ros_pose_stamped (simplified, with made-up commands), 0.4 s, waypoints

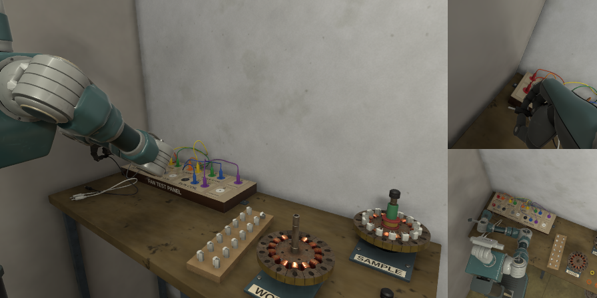R 449 239 107, 20 28 -94, 98 -6 19, 2, tips 18 34 106, 18 57 108, 6 45 64, -10 43 57, -22 42 51. Base. Camera -244 -690 439, 84 47 -28, 48 -88 -3
pose: {position: {x: 0.4491, y: 0.2387, z: 0.1074}, orientation: {x: -0.709, y: -0.684, z: -0.171, w: 0.030}}
gripper: {position: 0.0017}
thumb: {thumb_x: 0.0177, thumb_y: 0.0342, thumb_z: 0.1059}
index: {index_x: 0.0184, index_y: 0.0572, index_z: 0.1080}
middle: {middle_x: 0.0064, middle_y: 0.0447, middle_z: 0.0636}
ring: {ring_x: -0.0102, ring_y: 0.0428, ring_z: 0.0567}
little: {little_x: -0.0222, little_y: 0.0418, little_z: 0.0513}
base: {forward: 0.0000, left: 0.0000, turn_left: 0.000}

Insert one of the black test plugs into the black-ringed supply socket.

pose: {position: {x: 0.4560, y: 0.2318, z: 0.1785}, orientation: {x: -0.625, y: -0.766, z: -0.131, w: -0.069}}
gripper: {position: 0.0000}
thumb: {thumb_x: 0.0180, thumb_y: 0.0386, thumb_z: 0.1034}
index: {index_x: 0.0189, index_y: 0.0515, index_z: 0.1052}
middle: {middle_x: 0.0064, middle_y: 0.0447, middle_z: 0.0626}
ring: {ring_x: -0.0106, ring_y: 0.0423, ring_z: 0.0575}
little: {little_x: -0.0219, little_y: 0.0419, little_z: 0.0511}
base: {forward: 0.0003, left: 0.0000, turn_left: 0.000}
